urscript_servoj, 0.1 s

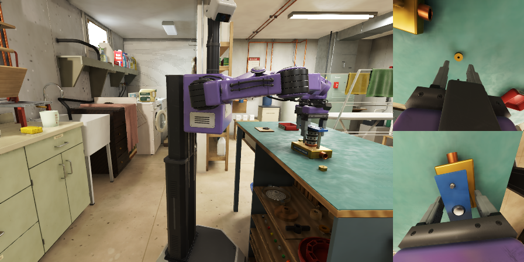R joints 98 8 84 77 -47 -106 -12, 508 44 97, 0 0 -100, -92 -40 0, 74. L joints 125 49 50 103 84 87 49, 508 249 85, 0 0 -100, -51 86 -1, 44. Torso joints 741. Base. Camera 260 -958 307, -28 93 -22, 96 29 0
servoj([1.7186, 0.1372, 1.4680, 1.3443, -0.8282, -1.8459, -0.2033]) # right
rq_move(55) # right
servoj([2.1748, 0.8538, 0.8666, 1.7936, 1.4654, 1.5185, 0.8498]) # left
rq_move(135) # left
set_torso([0.741])
set_base([0.000, 0.000, 0.0000])

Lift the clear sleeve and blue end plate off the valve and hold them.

servoj([1.7197, 0.1353, 1.4682, 1.3402, -0.8254, -1.8479, -0.2046]) # right
rq_move(108) # right
servoj([2.1738, 0.8532, 0.8665, 1.7926, 1.4654, 1.5180, 0.8496]) # left
set_base([0.000, 0.000, 0.0002])
